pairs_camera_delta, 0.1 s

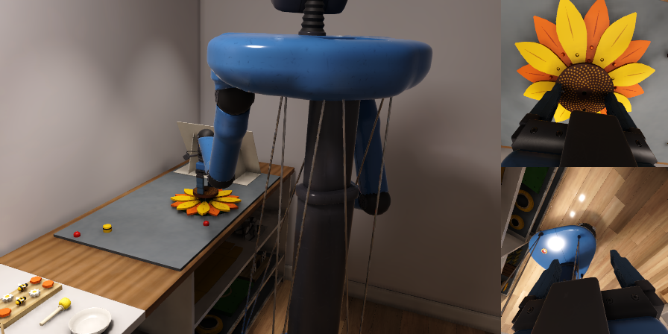R 266 223 1748, -4 95 32, 92 -10 39, 94. L -194 89 1876, -4 95 32, -39 28 -88, 84. Base. Camera 1527, 4 -95 -32

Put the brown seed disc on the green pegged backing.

R: position x=+0 y=+0 z=+0 | L: position x=+1 y=+4 z=+1 grip=-10 | base forward=+0 left=+0 turn_left=+0.0
